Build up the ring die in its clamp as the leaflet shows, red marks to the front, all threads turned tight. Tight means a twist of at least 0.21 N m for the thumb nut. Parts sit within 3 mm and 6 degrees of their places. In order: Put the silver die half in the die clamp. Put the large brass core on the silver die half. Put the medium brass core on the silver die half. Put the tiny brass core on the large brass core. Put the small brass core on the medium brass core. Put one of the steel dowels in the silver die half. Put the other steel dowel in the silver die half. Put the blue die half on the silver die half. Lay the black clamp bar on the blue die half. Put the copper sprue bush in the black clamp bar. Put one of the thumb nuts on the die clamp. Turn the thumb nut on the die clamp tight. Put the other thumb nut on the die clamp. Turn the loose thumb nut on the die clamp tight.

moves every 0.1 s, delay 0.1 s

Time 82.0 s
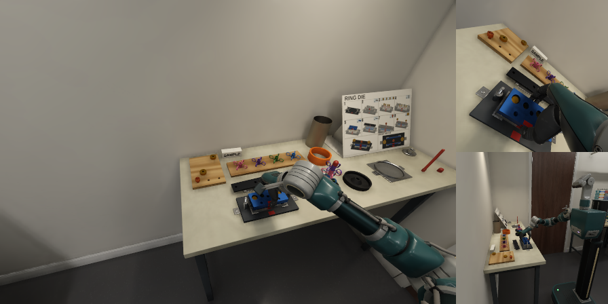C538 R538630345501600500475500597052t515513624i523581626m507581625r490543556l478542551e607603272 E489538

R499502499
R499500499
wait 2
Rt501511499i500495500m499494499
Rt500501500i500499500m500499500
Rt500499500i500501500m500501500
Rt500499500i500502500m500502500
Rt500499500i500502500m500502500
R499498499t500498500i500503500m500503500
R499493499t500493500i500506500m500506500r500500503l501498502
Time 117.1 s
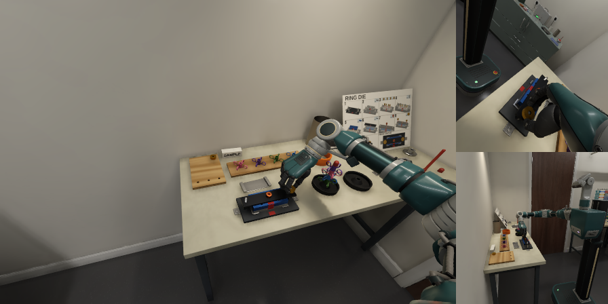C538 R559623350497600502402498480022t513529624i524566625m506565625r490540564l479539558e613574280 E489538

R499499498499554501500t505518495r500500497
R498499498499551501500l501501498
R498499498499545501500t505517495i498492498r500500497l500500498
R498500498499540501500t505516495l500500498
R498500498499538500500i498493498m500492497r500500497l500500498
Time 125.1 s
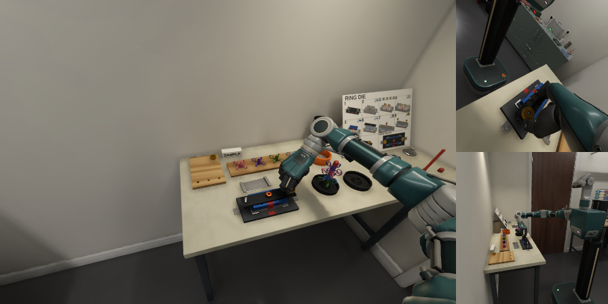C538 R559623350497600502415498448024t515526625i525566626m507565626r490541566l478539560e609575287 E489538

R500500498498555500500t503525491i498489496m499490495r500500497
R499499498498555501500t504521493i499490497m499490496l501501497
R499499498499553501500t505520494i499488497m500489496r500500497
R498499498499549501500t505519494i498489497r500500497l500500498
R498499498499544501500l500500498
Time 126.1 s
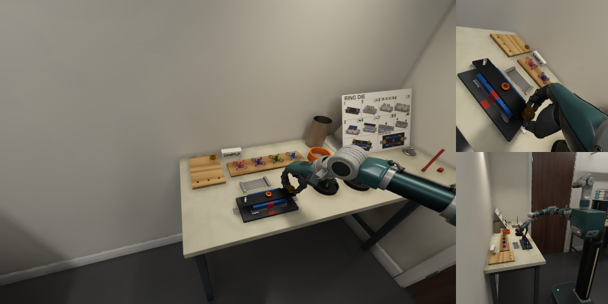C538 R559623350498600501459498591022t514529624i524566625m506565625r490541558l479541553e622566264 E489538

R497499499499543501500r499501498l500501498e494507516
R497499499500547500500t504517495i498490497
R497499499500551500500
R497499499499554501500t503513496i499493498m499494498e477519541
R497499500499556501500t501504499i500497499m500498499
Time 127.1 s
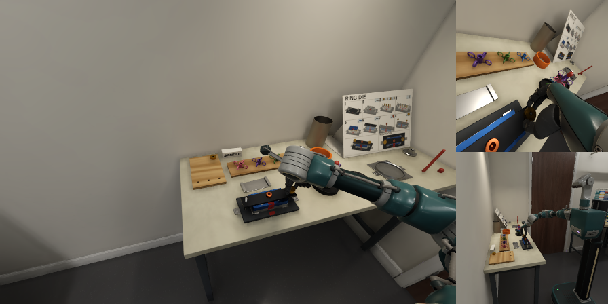C538 R559624350497600501557501582027t514526624i524568625m507568625r490542556l478542551e616573277 E489538

R499498500502447499500i500504500m500506500r500500504l501498503
R499499500502451500500t500496500i500503500m500504500r500499503l501498506
R499499499502455500500r500498506l500500504
R499499499503460500500r500500504l500499502
R499498500503462500500r500500504l500500502
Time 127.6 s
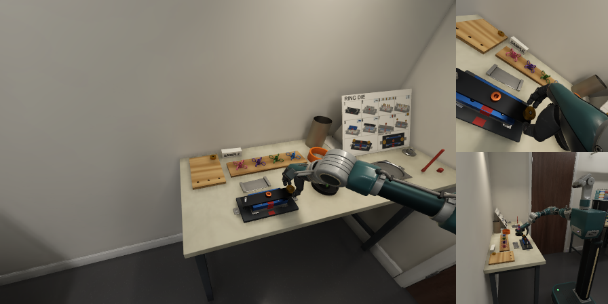C538 R559624350498600500470499595038t515520624i524573625m506573625r490540562l478540556e622566264 E489538

R500498500502463500500r500500502
R500499500501463500500i499500500r500500502
R499499500501463500500l501500501
R499499499502459500500r500500501e493506519
R499499499502453500500r500499501l500500501
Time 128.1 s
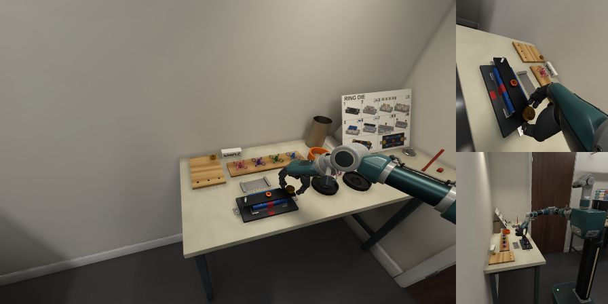C538 R559623350498600501416497554038t515520624i523573625m506573625r490541565l478540558e620568269 E489538

R499498500502449500500t500505500i500496500m500496500l500499501
R499500499501446499500i500491500m500490500
R499500498501444499500t500505500i500491500m500496500
R499500498502444499500t500504500i500496500m500495500
R500500499501465498500t500504500i500502500m500501500
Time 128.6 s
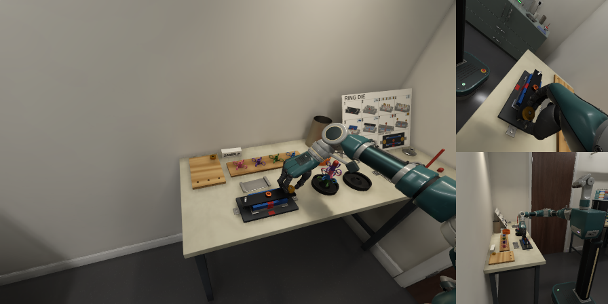C538 R559623350496600502408497460026t515525624i524566625m506567625r490540566l478539559e607575289 E489538

R500499499499508499500i500498499m500498499
R500499497498542499500t501514496i499491498m499494498r500500498l501501499e523492471
R500499497498555500500t503524492i498486497m499489496r500500497l501501497
R499500498499556501500t504526490i498486496m499487495
R499500499499553501500t505525491i498485496m500487495r500500497l501500498
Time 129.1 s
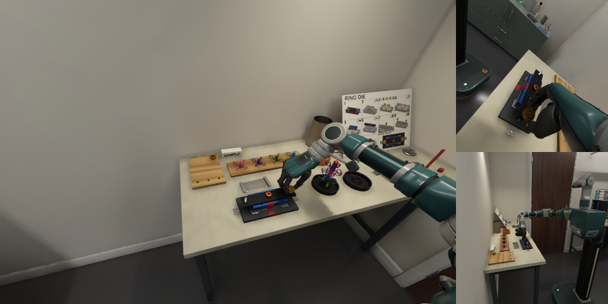C538 R559623350498600501400498500021t513529624i524565625m506565625r490540564l479540557e616572276 E489538

R499499499499550501500t504521493i498487496m500488496r500500497l500500498
R498499499499545501500t504519494m500489496l500500498
R498500498499540501500t503518495i498488497m500491497r500500497l500500498
R498500498499538500500t503516495i499490497m500492497l500501498
R498500498499537500500t502514496i499491498m500493498r500501497l500501498
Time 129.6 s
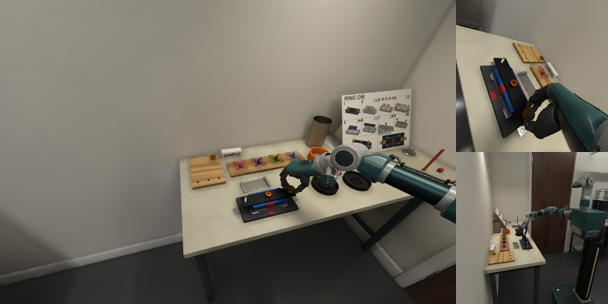C538 R559623351497600501434497575021t514528624i524565626m506565625r490540560l479540554e622566264 E489538

R499500498500537500500t503513497i499493498m500494498l500501498
R498500498500539500500t503512497r500501498l500501498
R498500499499542501500t503511497m500494498r500501498
R498500499499545501500
R498500499499550500500m500495498r500501499e486513532
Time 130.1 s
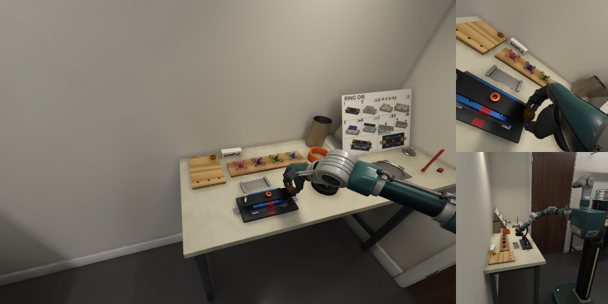C538 R559623351496600501501499600022t514527624i524564626m506565625r490541557l478542551e620569269 E489538

R498500499498554500500t503510498i499494499
R498500499498556500500t501504499i499498499m500498499
R498500499498555500500t501500500i500501500m500501500
R498499498498537500500t500499500i500502500r500499500
R498499498499515499500t501499500i500502500m500502500
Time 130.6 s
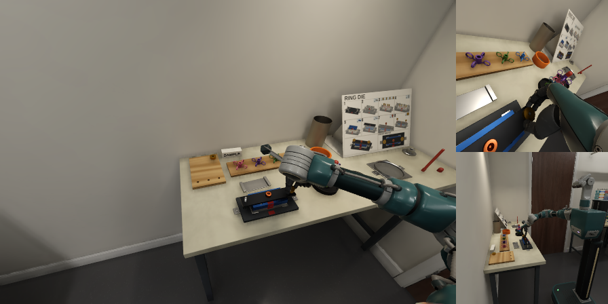C538 R559623350496600502583502556025t513526624i524565625m506566625r490542556l478542551e607577289 E489538

Rt500498500i500503500m500502500
Rt500496500i500505500m500504500r500500501
Rt501495500i500508500m500506500r500500503l500499501
Ri500505500r500499503l501498505
Rr500499506l500499504
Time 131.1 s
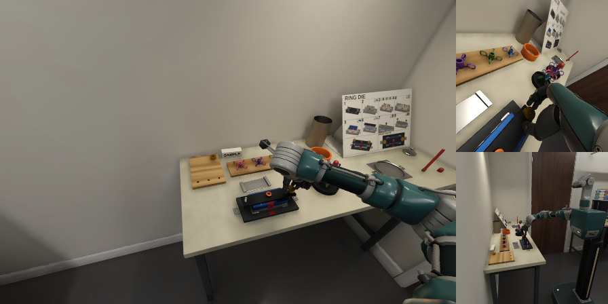C538 R559623350497600502586501551036t514521624i524573626m506572625r490541558l478541552e607578289 E489538

R500500499500488500500i499500500l500499503
R500500499501466500500l501498503
R500499498502450499500r500500502l501499503
R500498498502445499500r500500502
R499498499502446499500
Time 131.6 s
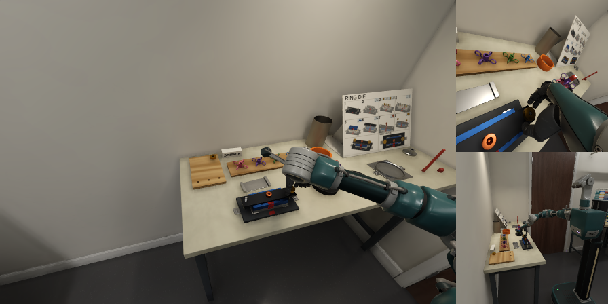C538 R559623350498600501548500588038t515520624i523574626m506574625r490540564l479539558e617572275 E489538

R498499499502449500500r500500502l500500501
R499499499502453500500l500500501
R500499499502457500500l500500501
R500499499502461501500
R500498500502463501500
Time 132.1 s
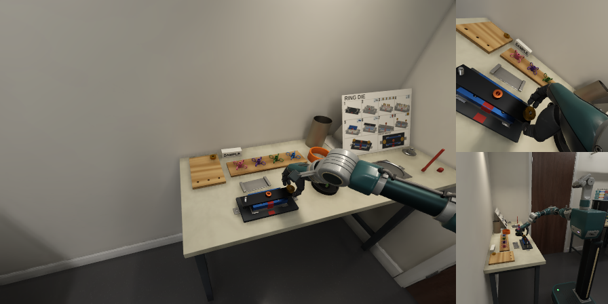C538 R559623350498600501463498593038t515520624i523574626m506574625r490540566l479539559e622566264 E489538

R500498500502463500500
R499499500501462500500
R499499499501461500500e494505517
R499499499502457500500
R499498499502452500500t500502500i500497500m500498500
